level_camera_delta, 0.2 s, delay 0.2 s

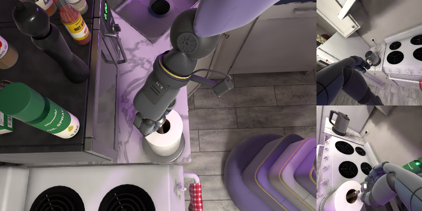R -25 475 127, 1 100 2, -75 2 -66, 24, tips 17 20 105, 26 60 107, 7 61 107. L 304 289 -260, 0 100 0, 69 0 72, 83, tips 17 11 104, 26 -92 107, 7 -92 107. Camera 800, -5 95 30, 100 5 0

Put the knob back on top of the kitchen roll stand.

R500518499500500500485t501515496i500490497m500494499 L500500500500500500500
